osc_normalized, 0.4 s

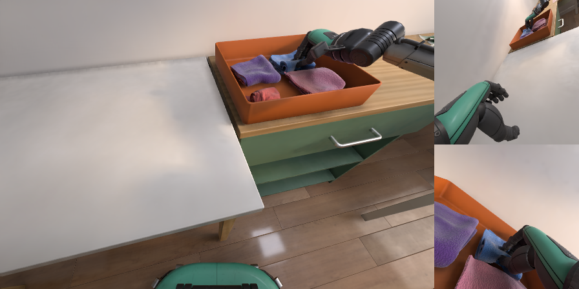R 778 -274 840, 49 10 -86, 85 16 50, 4, tips 15 35 125, 22 54 127, 1 53 126, -13 49 122, -28 49 110. L 415 470 931, 12 -9 -99, -82 55 -15, 66, tips 15 -6 124, 21 -88 125, 4 -88 125, -12 -88 121, -27 -88 110. Base. Head 0 32. Camera 244 0 1088, 60 0 -80, 0 -100 0

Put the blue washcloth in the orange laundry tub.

[0.001, 0.001, -0.023, -0.007, 0.016, 0.003, 0.99, 0.000, 0.000, 0.000, 0.000, 0.000, 0.000, 0.000, 0.000, 0.000, 0.000, 0.000, 0.000, 0.000, 0.000, 0.000, 0.000, 0.000, 0.000, 0.000, 0.000, 0.000, -0.37, 0.000, 0.000, 0.000, 0.000, 0.000, 0.000, 0.000, 0.000, 0.000, 0.000, 0.000, 0.000, 0.000, 0.000, 0.000, 0.000, 0.000, 0.000, 0.000, 0.000]
